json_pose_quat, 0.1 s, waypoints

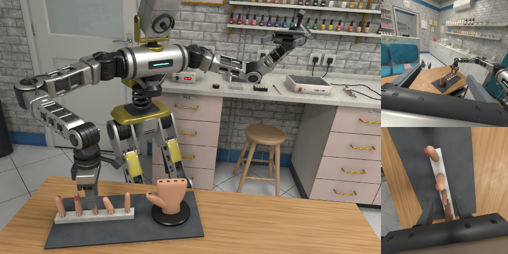R 440 -428 84, 0 0 -100, 88 -47 0, 45. L 469 277 498, 23 -97 -7, -97 -23 -7, 110. Base. Camera 1105 -602 651, -70 55 -45, 59 80 6
{"right": {"position": [0.440, -0.428, 0.084], "rotation": [0.000, 0.856, 0.517, 0.000], "gripper": 0.045}, "left": {"position": [0.469, 0.277, 0.498], "rotation": [0.404, 0.558, -0.473, 0.549], "gripper": 0.110}, "base": [0.000, 0.000, 0.000]}

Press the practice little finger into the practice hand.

{"right": {"position": [0.440, -0.428, 0.052], "rotation": [0.001, 0.856, 0.516, 0.001], "gripper": 0.034}, "base": [0.000, 0.000, 0.001]}
